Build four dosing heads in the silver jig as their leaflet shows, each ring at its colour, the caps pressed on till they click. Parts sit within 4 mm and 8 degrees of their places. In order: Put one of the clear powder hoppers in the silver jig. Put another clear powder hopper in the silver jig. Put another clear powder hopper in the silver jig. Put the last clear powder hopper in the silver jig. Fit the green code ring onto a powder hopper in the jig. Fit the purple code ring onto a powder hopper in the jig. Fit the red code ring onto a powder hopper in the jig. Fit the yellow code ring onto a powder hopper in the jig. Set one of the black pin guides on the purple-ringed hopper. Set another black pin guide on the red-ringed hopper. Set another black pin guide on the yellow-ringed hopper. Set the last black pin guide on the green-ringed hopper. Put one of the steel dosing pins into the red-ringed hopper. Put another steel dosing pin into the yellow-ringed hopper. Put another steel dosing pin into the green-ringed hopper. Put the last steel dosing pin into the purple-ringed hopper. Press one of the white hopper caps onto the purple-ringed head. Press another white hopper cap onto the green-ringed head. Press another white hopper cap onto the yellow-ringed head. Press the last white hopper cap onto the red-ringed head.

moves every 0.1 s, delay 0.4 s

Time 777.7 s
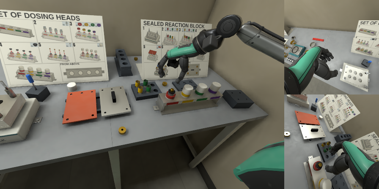C542 R528563347500600500415500553048t515515624i523579625m507579625r490540566l479539560e612534284 L356513300534593512581477446044t515483624i521424625m504424625r488424622l472422610e384510215 E474530

R444509505500494500500
R444508506501495500500
R444508506501495501500
R444509505501495501500
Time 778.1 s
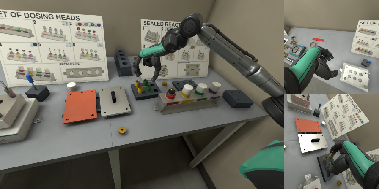C542 R505566349500600499412501547048t515515624i523579625m507579625r490540566l479539560e595547301 L356513300534593512581477446044t515483624i521424625m504424625r488424622l472422610e384510215 E474530

R444509505500495500500
R444509506501495500500
R445509506501495501500
R445511506501495501500
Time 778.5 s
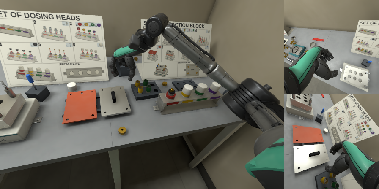C542 R482569351501600499409501540048t515515624i523579625m507579625r490540566l479539560e575552311 L356513300534593512581477446044t515483624i521424625m504424625r488424622l472422610e384510215 E474530

R445512506500495501500e450493500
R446514506500495501500
R448516506501495501500
R455519505501495501500
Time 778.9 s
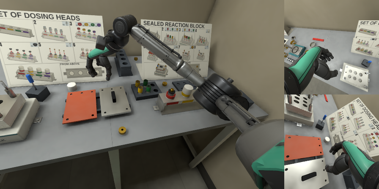C542 R460573353501600499406501534048t515515624i523579625m507579625r490540566l479539560e554553315 L356513300534593512581477446044t515483624i521424625m504424625r488424622l472422610e384510215 E474530

R464520504501495501500
R478519503501496501500
R489516503501497501500
R497510503
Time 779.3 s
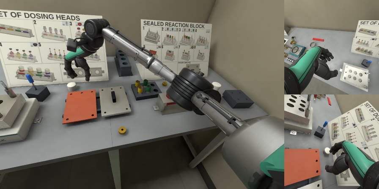C542 R438578355501600498404502527048t515515624i523579625m507579625r490540566l479539560e532550314 L356513300534593512581477446044t515483624i521424625m504424625r488424622l472422610e384510215 E474530

hold
hold
hold
R501501501501500500500
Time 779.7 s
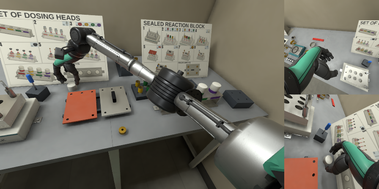C542 R427586356501600499402501521048t515515624i523579625m507579625r490540566l479539560e520549310 L356513300535593512581477446044t515483624i521424625m504424625r488424622l472422610e384510215 E474530

R501503502
R500506502501500501500
R500508501
R500509500
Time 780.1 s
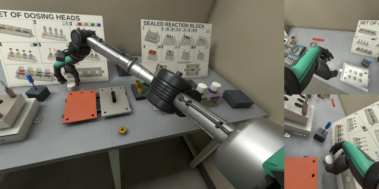C542 R427587357501600499402501521048t515515624i523579625m507579625r490540566l479539560e520549309 L356513300535593512581477446044t515483624i521424625m504424625r488424622l472422610e384510215 E474530

R500508500
R500505500
hold
hold
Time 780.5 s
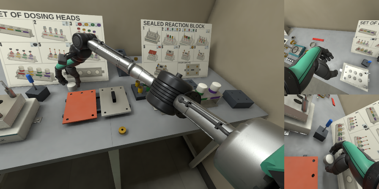C542 R427589357500600500402500521048t515515624i523579625m507579626r490540566l479539560e520551309 L356513300535593512581477446044t515483624i521424625m504424625r488424622l472422610e384510215 E474530

Rt500506500i500495500m500494500
Rt500511500i500489500m500488500
Rt500512500i500488500m500488500
Rt500511500i500488500m500487500
Rt500501500i500500499m500498499
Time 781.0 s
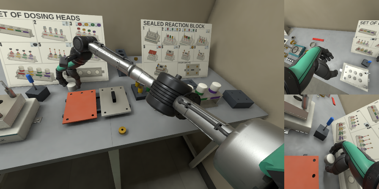C542 R427591357500600500402500521048t515515624i523579625m507578626r490540566l479539560e520552309 L356513300535593512581477446044t515483624i521424625m504424625r488424622l472422610e384510215 E474530

Rt501508498i500499499m499497498r500500498l500501498
Rt502515496i499497499m499496497r500500497l501500497
Rt501515496i499495499m499494497r500500497l501500497
Rt501515496i499491498m500490497r500500497l501501497
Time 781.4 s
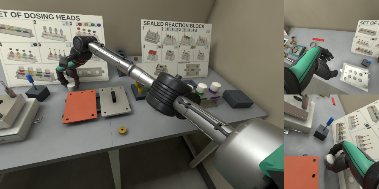C542 R427591357500600500402500521031t515522625i524568626m507568627r490540566l479539560e520551309 L356513300535593512581477446044t515483624i521424625m504424625r488424622l472422610e384510215 E474530

Rr500500497l501500497
Rr500500497l500500498
Ri499492498r500500497l500500498
hold
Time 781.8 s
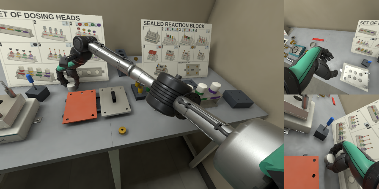C542 R427591357500600500402500521030t516524624i523570626m506569626r490540563l479539557e520552309 L356513300535593512581477446044t515483624i521424625m504424625r488424622l472422610e384510215 E474530

Rm500492497r500501497l500501498
R500495500
R500489500
R500480499t500515496r500501499l500501499
R502475499
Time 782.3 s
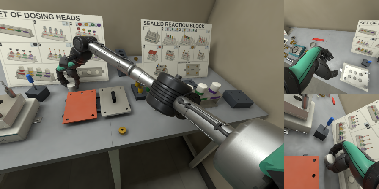C542 R427591357500600500402500521030t515523624i524569625m506568626r490540559l479540553e520552309 L356513300535593512581477446044t515483624i521424625m504424625r488424622l472422610e384510215 E474530

R512472498500501500500
R524473497500503500500i499493499r499501499l500501499
R539476494500506500500e545503515
R550480492500508499500
